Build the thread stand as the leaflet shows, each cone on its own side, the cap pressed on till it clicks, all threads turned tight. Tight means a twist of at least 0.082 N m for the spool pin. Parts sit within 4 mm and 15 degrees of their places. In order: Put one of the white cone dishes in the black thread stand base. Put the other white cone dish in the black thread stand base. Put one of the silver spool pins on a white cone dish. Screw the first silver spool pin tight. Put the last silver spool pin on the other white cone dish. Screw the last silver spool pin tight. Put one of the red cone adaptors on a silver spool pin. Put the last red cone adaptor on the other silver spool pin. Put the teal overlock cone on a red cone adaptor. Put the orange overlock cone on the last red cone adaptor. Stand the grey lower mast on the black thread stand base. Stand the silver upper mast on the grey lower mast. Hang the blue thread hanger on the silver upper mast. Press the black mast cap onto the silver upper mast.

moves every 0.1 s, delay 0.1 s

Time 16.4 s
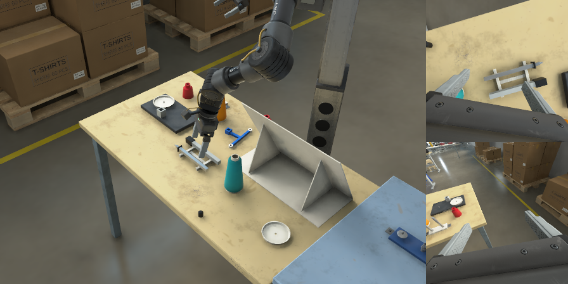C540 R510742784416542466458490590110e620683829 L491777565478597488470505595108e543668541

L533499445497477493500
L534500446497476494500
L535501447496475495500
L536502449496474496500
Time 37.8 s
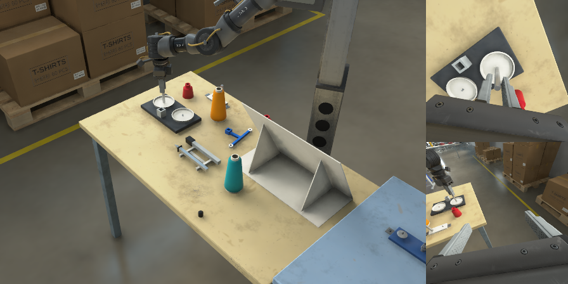C540 R511742784416542466459490590110e620683829 L449782671501600500487500599020e502704633

L501501500500438501500
L501500500500438501500
L500500500499439500500
L500500500499438500500
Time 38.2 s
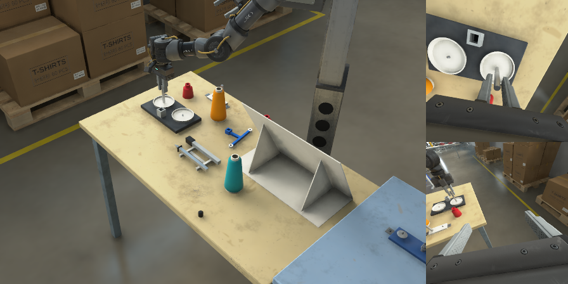C540 R511742784416542466458490590110e620683829 L449783671501600500418500557020e511711636

L500500501499438500500
L500500500499438501500
L499499500499438501500
L500500500500438501500
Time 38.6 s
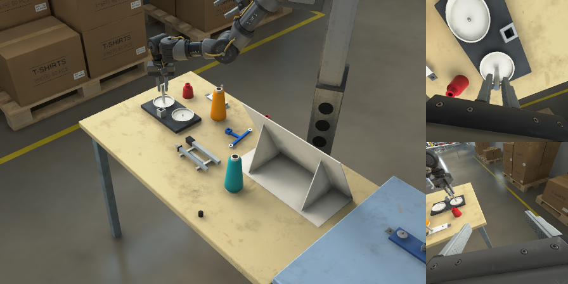C540 R511742784416542466458490590110e620683829 L449783671501600500403500477020e517714640

L500500500500439500500
L500501500500439500500
L500501500499439500500
L500500500499438500500
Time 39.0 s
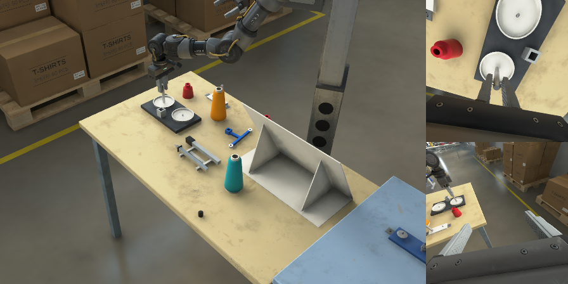C540 R511742784416542466459490590110e620683829 L449783671501600500452501412020e520715643

L500499500499438500500
L500499500499439500500
L500500500499438500500
L500500500499439501500
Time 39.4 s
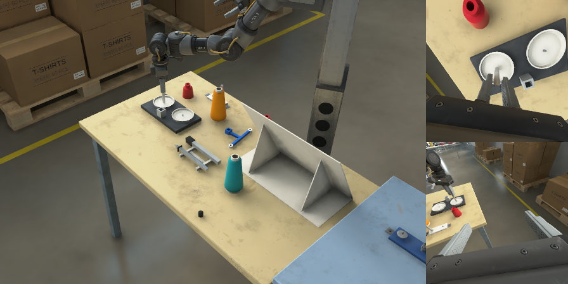C540 R511742784416542466459490590110e620683829 L449783671501600500532500405020e520714648

L500500500499438501500
L500500499499451500500
L500500500500473500500
hold
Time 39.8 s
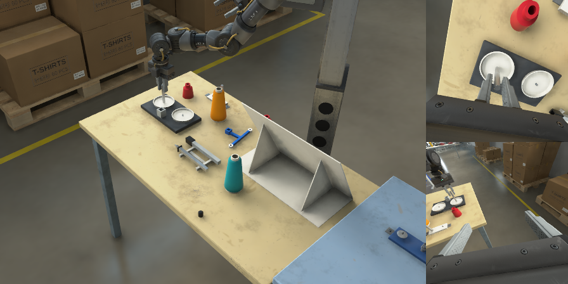C540 R511742784416542466459490590110e620683829 L449783671501600500583500445020e519712653

hold
L500499500500501500480
hold
hold
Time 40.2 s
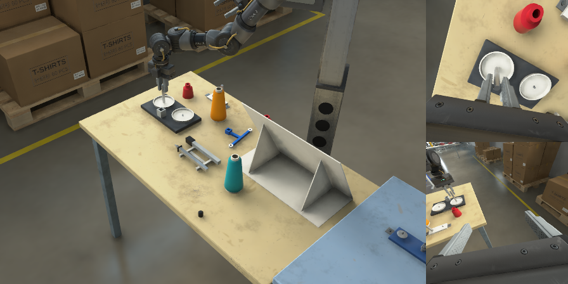C540 R511742784416542466458490590110e620683829 L449783671500600500584500445015e519712653

hold
hold
hold
L500500500500512500500
L500500500500535500500
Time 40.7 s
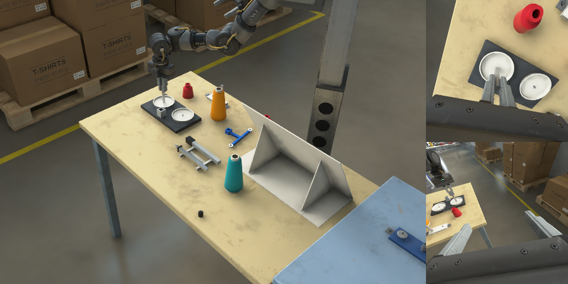C540 R511742784416542466459490590110e620683829 L449783671500600500583500444011e519712653

L500500499500554500500
L500500499500561500500
L500500499500562500500
L500500500500562500500
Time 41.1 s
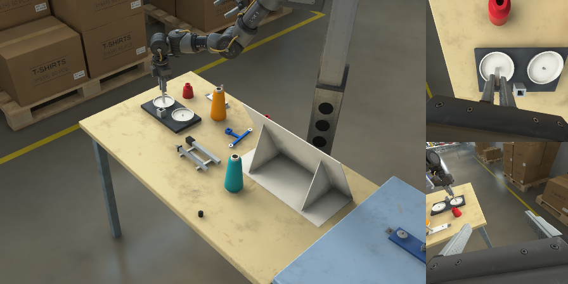C540 R511742784416542466458490590110e620683829 L449783671501600500529500404011e521714647

L500500500500563500500
L500500500500563500500
L500500500500563500500
L500500500500562500500
